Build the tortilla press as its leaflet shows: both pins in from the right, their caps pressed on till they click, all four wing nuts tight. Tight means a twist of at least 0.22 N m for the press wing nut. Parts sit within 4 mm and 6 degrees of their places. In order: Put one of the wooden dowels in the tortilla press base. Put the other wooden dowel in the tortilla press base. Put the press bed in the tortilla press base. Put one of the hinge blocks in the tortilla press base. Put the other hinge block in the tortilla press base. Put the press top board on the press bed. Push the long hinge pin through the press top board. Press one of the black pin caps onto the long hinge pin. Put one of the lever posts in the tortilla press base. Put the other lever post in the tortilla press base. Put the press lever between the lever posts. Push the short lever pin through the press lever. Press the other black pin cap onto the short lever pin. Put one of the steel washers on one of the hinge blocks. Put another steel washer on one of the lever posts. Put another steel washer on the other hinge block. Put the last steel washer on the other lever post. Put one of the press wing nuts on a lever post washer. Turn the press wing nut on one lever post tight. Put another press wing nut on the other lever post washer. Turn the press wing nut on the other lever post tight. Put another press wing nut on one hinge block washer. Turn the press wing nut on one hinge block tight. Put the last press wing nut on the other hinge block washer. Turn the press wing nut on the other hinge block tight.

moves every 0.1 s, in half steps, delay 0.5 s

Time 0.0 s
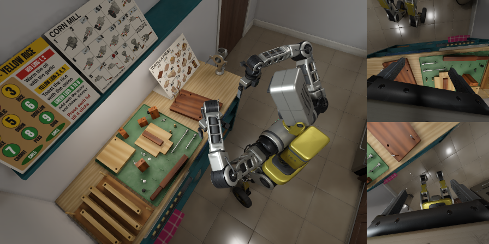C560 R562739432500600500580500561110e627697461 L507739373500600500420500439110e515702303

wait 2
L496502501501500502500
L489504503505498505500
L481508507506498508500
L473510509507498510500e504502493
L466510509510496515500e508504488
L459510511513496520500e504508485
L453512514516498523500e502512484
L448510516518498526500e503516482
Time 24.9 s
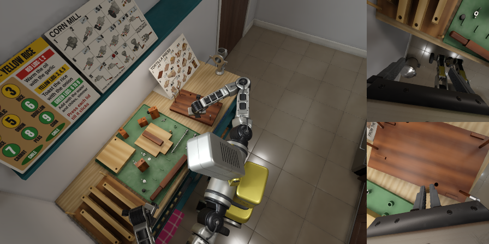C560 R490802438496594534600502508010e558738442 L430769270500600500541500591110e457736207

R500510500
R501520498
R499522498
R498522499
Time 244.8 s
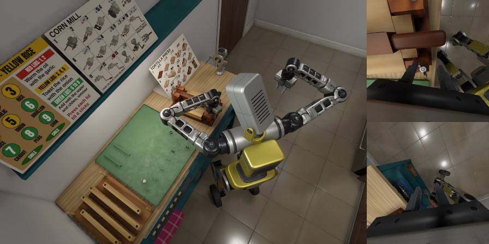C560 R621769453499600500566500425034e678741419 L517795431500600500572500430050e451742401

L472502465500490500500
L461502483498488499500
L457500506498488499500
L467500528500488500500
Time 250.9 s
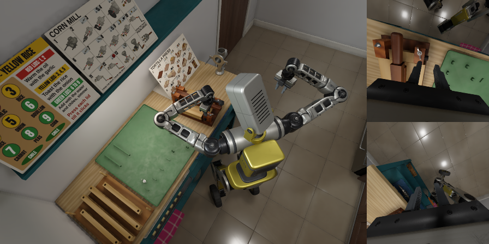C560 R621769453499600500566500425034e678741419 L505779424500600501452501412030e443736388

L455512460498462499500
L456512458498462499500
L458512459500464500500
L457510461499464502500
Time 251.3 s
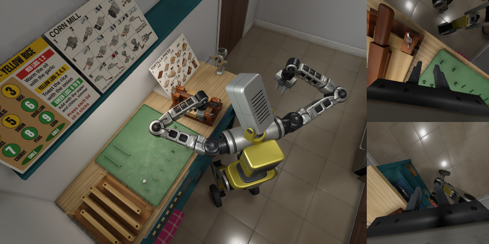C560 R621769453499600500566500425034e678741419 L495781414500600500483500402030e435738372

L457510461499464502500
L458512459500464500500
L458512459500464500500
L458512459500462500500
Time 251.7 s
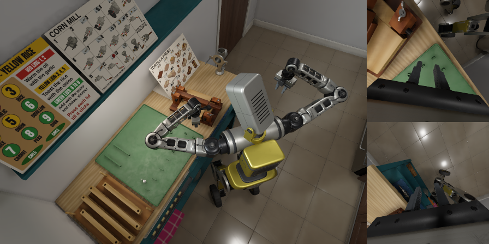C560 R621769453499600500566500425034e678741419 L486784406500600500508500400030e433741359

L457512461500462500500
L455512460499464502500
L456512458498464501500
Re502500501 L458512459498464499500e531514434
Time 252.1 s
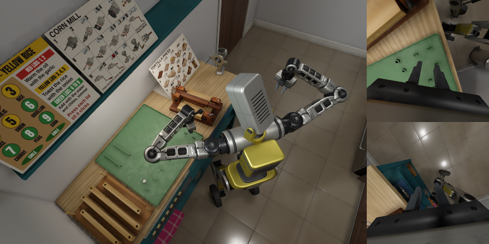C560 R621769453499600500566500425034e678741419 L475786396500600500539500408030e434744336

L457512461500464500500
L457510461500462500500
L458512459500462500500
L458512459499464502500
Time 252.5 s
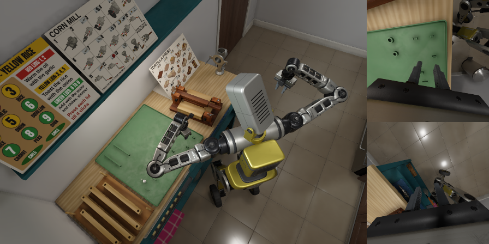C560 R621769453499600500566500425034e678741419 L467789389500600501561501421030e438745323

L458512459499464502500
L457512461500462500500e536506462
L457512461500464500500e532510469
Re501498498 L456510458499464502500e531506471
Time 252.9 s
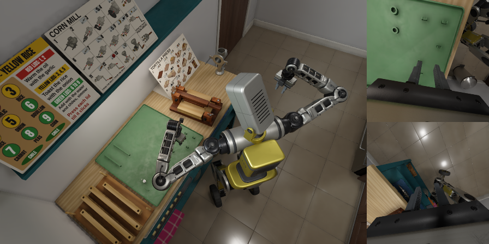C560 R621769453499600500566500425034e678741419 L456792378501600500583500444030e448748306

L456510458499462502500e530504475
L457512461500462500500e527502477
L458514459500464500500
L457512461500464500500
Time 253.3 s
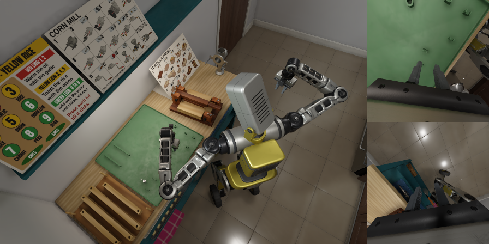C560 R621768453499600500566500425034e678742419 L446794369500600500595500470030e456749297

L458510459500464500500
L458510459499464502500
L457512461499462502500e510506494
L457512461500462500500e507508496
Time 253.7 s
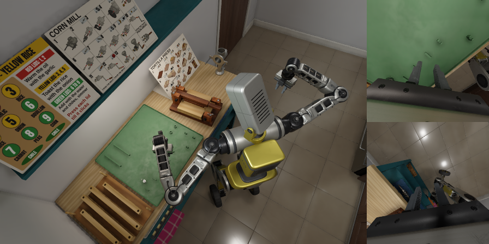C560 R621768453499600500566500425034e679740419 L437797360500600500600500499030e462750292

L458512459500464500500e507506496
L458512459500464500500
L458512459500464500500
L457510461499464502500
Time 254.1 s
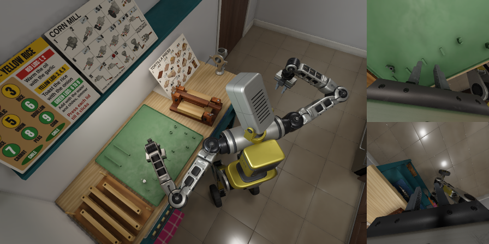C560 R621769453499600500566500425034e679740419 L427800351500600500596500527030e465750290

L455510460498462501500
L458512459498462499500e492506506
L459514461500464500500e492510506
L460514464499468502500e495508505
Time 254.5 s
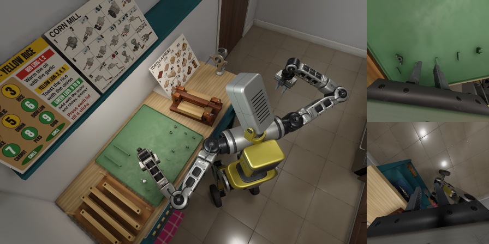C560 R621768453499600500566500425034e678740419 L417802342500600500585499553030e466750289

L470520473499476502500
L483528485500486500500
L493520494500494500500
L498506499
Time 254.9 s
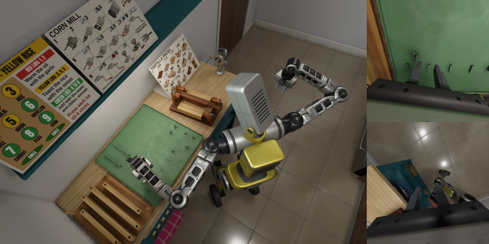C560 R621769453499600500566500425034e678740419 L408805333501600500566500575030e465751290

hold
L501500498
L501504498
L502520501
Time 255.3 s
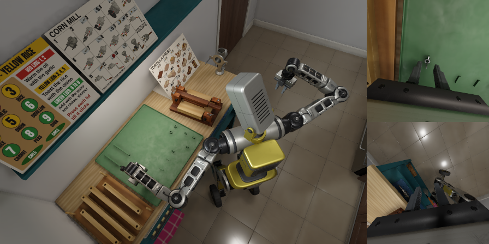C560 R621769453499600500566500425034e679740419 L402809328500600500554500584030e464752291

L502534501
L500534500
L500526500
L502514501
hold
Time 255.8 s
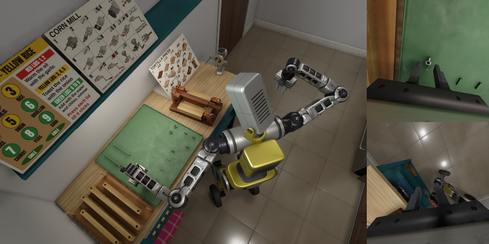C560 R621769453499600500566500425034e679740419 L402811328500600500553500585030e464753291

L500500500
L500500500500500500470
L500500500
hold
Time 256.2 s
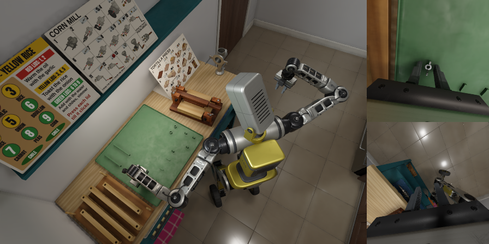C560 R621769453499600500566500425034e679740419 L403818328500600500553500585030e464754291

hold
L502496501
L511476512500504500500e505498495
L524458525500512500500e505496495
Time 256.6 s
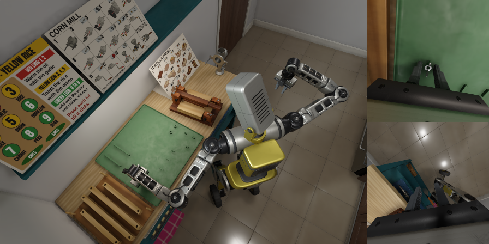C560 R621769453499600500566500425034e679740419 L403818328500600500553500585015e464754291

L546462550500522500500e508496494
L563474570500530500500e505492495
L572480576500534500500e500496500
L575480580501534498500e493496504
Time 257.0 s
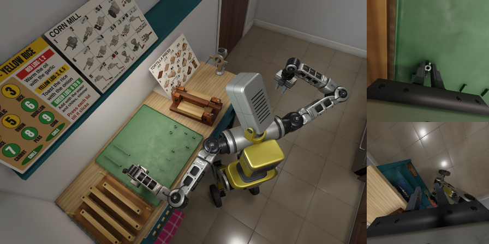C560 R621769453499600500566500425034e678740419 L404816329500600500554500584015e464753291

L575480581501534498500e483492510
L573480579501534498500e474494518
L573478579501534498500e465498528
L573478581500536500500e457498534
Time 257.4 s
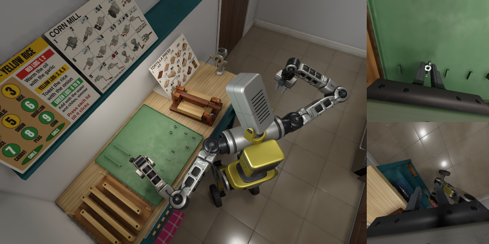C560 R621768453499600500566500425034e678740419 L416809343499600500571501571015e466752290

L573480579500536500500e450496544
L575480580501534498500e444494553
L575480580501534498500e439494570
L573480579501534498500
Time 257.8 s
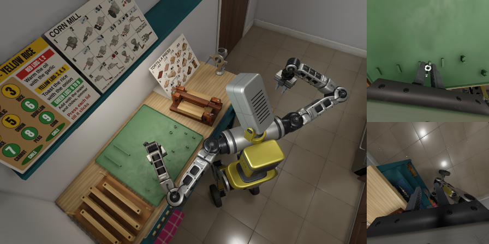C560 R621768453499600500566500425034e678741419 L433804360500600500587501550015e460751293

L571478578501534498500
L573480579501534498500
L575480580502534501500
L573480579502534501500
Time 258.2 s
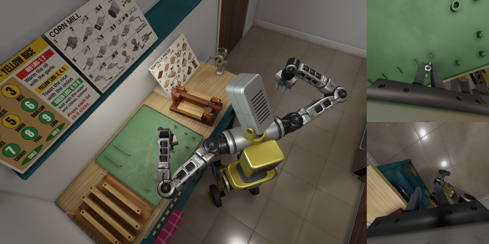C560 R621768453499600500566500425034e678741419 L450800378499600499597501525015e448750306

L573478579501534498500
L573478579501534498500
L573480579501534498500e508472633
L573480579500534500500
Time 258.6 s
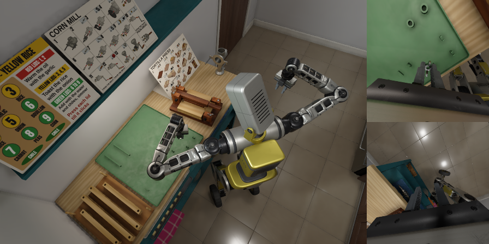C560 R621769453499600500566500425034e678740419 L466795395499600500600501499015e435745331

L573478579502534501500
L575480580502534499500
L573480579501534498500
L573480579501534498500
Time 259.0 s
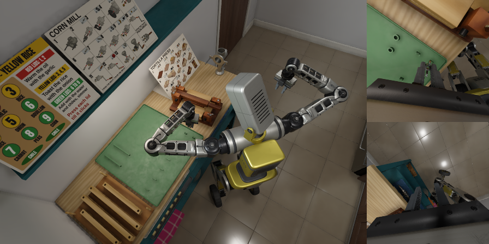C560 R621769453499600500566500425034e678740419 L480791411500600500597500476015e432742353

L573480579502534501500e562480588
L573478579502534501500
L573478579500536500500
L570486576501534498500
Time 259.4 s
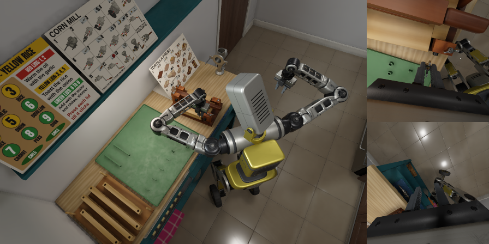C560 R621768453499600500566500425034e678741419 L499786430500600500586500448015e442735387

L561506569502530499500
L550528558502526499500
L531548536502516501500
L510554515
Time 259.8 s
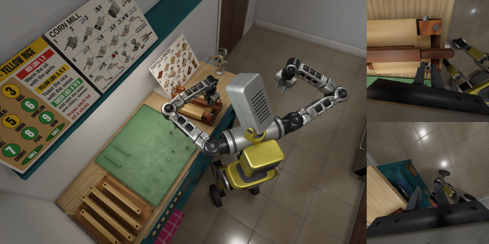C560 R621769453499600500566500425034e678741419 L516781448500600499569500427015e458732406

L499536504
L498512501
hold
L500500500
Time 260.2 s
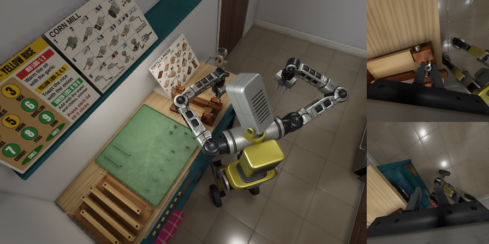C560 R621769453499600500566500425034e678741419 L527784459500600500555500416015e469733414

L500502500
L500508500
L500516500498500499500
L501520498
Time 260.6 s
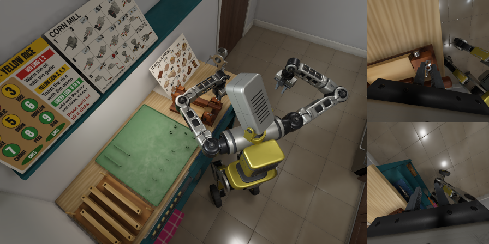C560 R621769453499600500566500425034e678741419 L527791461500600500554500416015e470737416

L500518500500508500500
L500510500500544500500
L500502500501576498500
L499502502501558498500
hold
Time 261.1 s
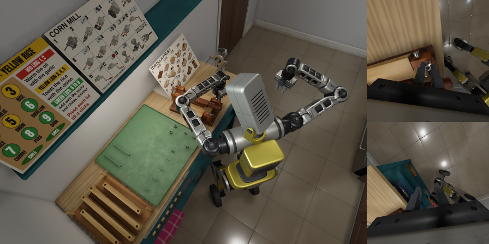C560 R621769453499600500566500425034e678741419 L527793461500600499554500416015e470739416

L499502502500502500500
hold
L499502502500500500515
L499500502
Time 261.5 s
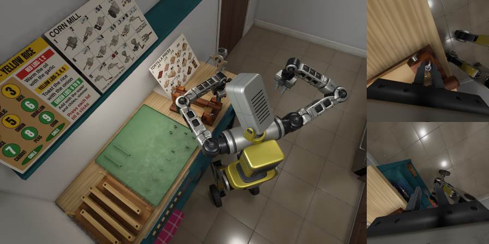C560 R621769453499600500566500425034e678741419 L527795460500600499526499403015e470740416

L499498504500500500535
L497498512
L492498523500498500500
L475500514500494500500
L461500506500490500500
L462500518500488500500
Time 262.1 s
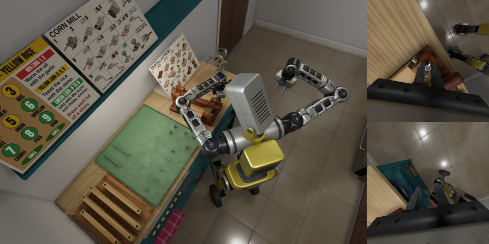C560 R621769453499600500566500425034e678741419 L527795460500600499516499401017e470740416

L477500537500488500500
L503502542500488500500
L523502538502488501500
L534500526502488501500
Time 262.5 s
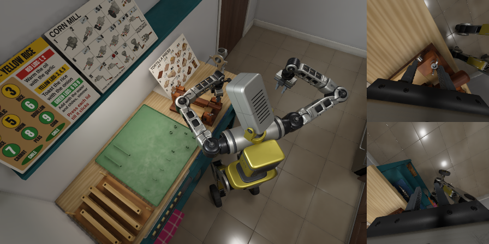C560 R621769453499600500566500425034e678741419 L522794463500600499520499402050e469740415

L540500513502488501500
L540500491500488500500
L532500469500488500500
L512500458500488500500
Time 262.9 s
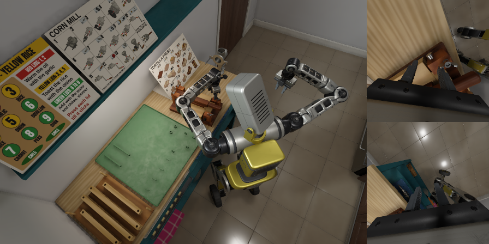C560 R621769453499600500566500425034e678741419 L521795470501600499528499404050e471740417

L494500455500488500500
L476500460500488500500e458490478
L460500472500488500500
L450500492498488499500
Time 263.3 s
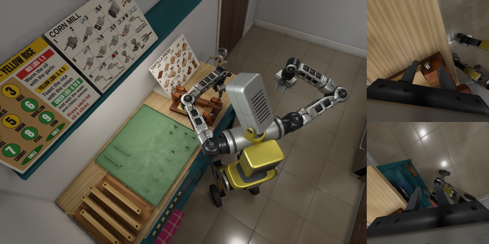C560 R621769453499600500566500425034e678741419 L529795470500600500538500407049e477740420

L451500511498488499500
L465502529500488500500
L482502543499488502500
L507500541500488500500
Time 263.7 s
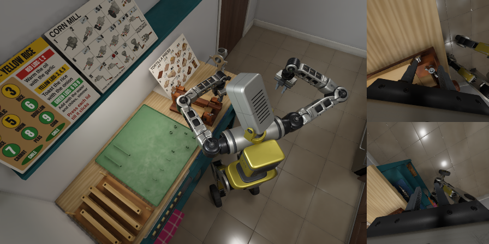C560 R621769453499600500566500425034e678741419 L525795462500600500546500411050e469739416

L526500532500488500500
L540500520502488501500
L546500507502488501500
L540500484500488500500
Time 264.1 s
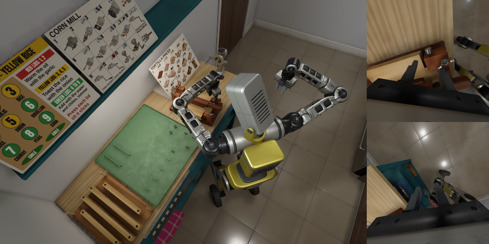C560 R621768453499600500566500425034e678741419 L517795467500600499554499416050e468739415

L527500464500488500500
L504500455500488500500
L481500455500488500500
L465500461500490500500
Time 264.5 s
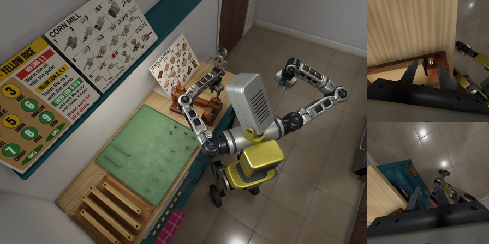C560 R621769453499600500566500425034e678741419 L525795472500600500562500421049e476739419

L456500471500490500500
L454500495500488500500
L457500519498488499500
L475502537498488499500
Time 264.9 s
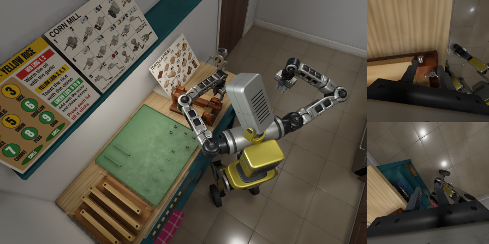C560 R621769453499600500566500425034e678741419 L526795463500600500569500427050e471739417

L496502545500488500500
L515500542500488500500
L528500533502488501500
L539500515502488501500
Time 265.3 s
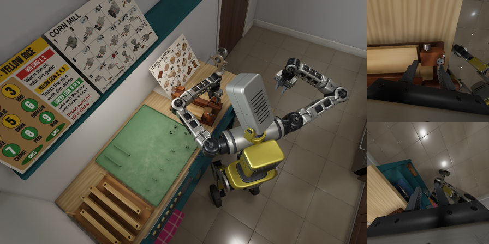C560 R621769453499600500566500425034e678741419 L517795461500600500575500434050e464739412

L543502494500488500500
L533500472500488500500
L520500458500488500500
L501500452500488500500
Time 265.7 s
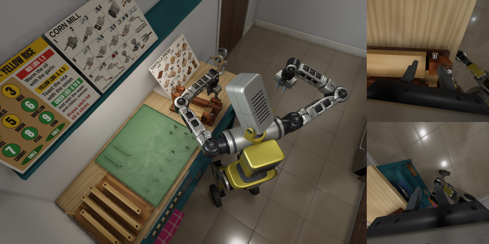C560 R621769453499600500566500425034e678741419 L519795470500600500581500441050e471740416

L481500455500488500500
L464500465500490500500
L453500483500490500500
L455502506500488500500
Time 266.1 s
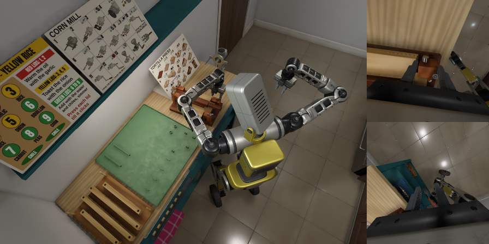C560 R621769453499600500566500425034e678741419 L525795467500600500585500448049e473739418

L462502525498488499500
L481500538500488500500
L503500542499488502500
L523500538499488502500
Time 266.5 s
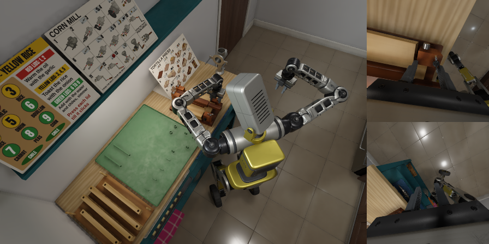C560 R621769453499600500566500425034e678741419 L521795458500600500589500455050e466739413

L533500530502488501500
L541502508502488501500
L544500485500488500500
L528500466501488498500
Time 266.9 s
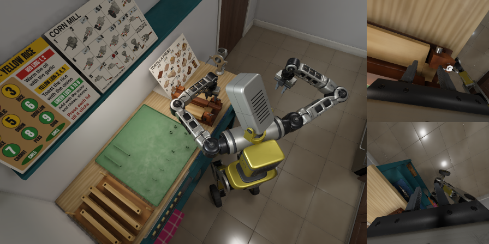C560 R621768453499600500566500425034e678741419 L515796465500600500594500465050e465740413

L510500457501490498479
L509500467500494500500e490488493
L515500483e504490501
L510502494498500499472
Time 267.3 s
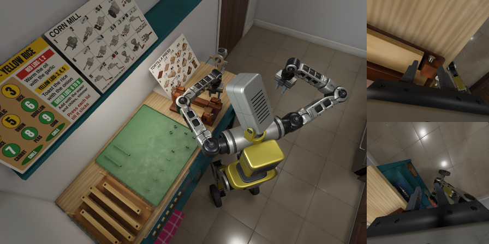C560 R620769453499600500566500425034e678741419 L523796467500600500596500474049e472739417

hold
L499502502500500500500
hold
L499502502500524500500
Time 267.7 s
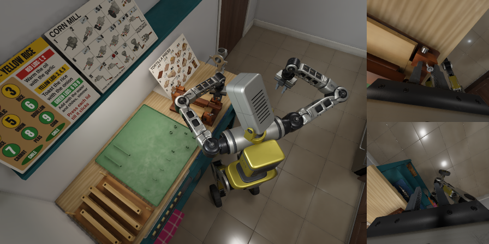C560 R621768453499600500566500425034e678740419 L527796461500600501598500479028e470738416

L499502502500568500500
L499502502500598500500
L499502502500606500500
L499502502500608500500
L499502502500608500500
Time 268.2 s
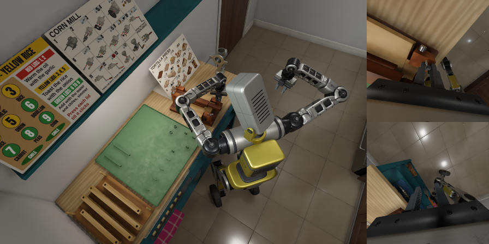C560 R621769453499600500566500425034e678740419 L527796460500600500597500476014e470738416

L499500502500608500500
L499500502500608500500
L500500500500608500500
L499500502500608500500
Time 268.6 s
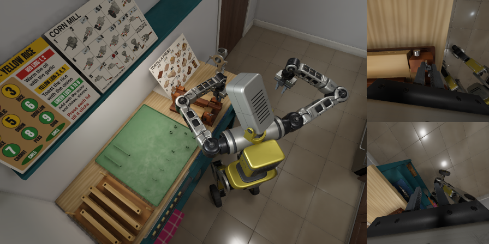C560 R621769453499600500566500425034e678740419 L527796460500600500558500418014e470739416

L499500502500586500500
L499500502500542500500
L500500500500514500500
hold
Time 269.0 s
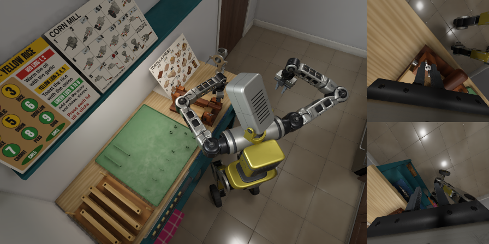C560 R621769453499600500566500425034e678740419 L527796460500600500480500402014e470741416

hold
L500500500500506500516
hold
hold
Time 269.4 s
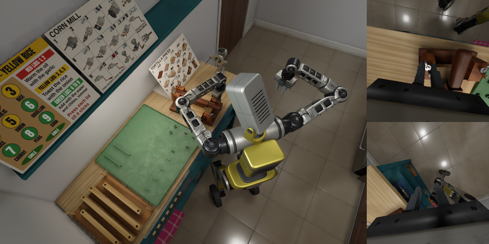C560 R621769453499600500566500425034e678740419 L527796460500600500438500421014e470741416

hold
L498484499
L495458496
L478448481500496500500
